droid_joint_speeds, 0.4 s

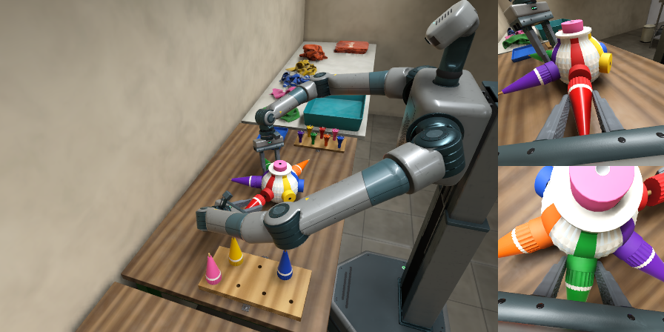R joints 76 25 -91 85 -88 76 -70, 614 -67 66, -16 20 -97, 79 62 0, 55. L joints 68 36 -95 55 -29 80 -113, 619 167 70, -34 -84 -42, -93 38 0, 46. Torso joints 753. Base. Camera 285 1012 930, 31 -75 -59, -94 -34 -5

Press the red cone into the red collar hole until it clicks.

[0.00, 0.00, 0.00, 0.00, 0.00, 0.00, 0.00, 0.62, -0.01, 0.03, 0.01, 0.17, -0.02, -0.14, 0.05, 0.67, 0.000, 0.000, 0.000, 0.000]
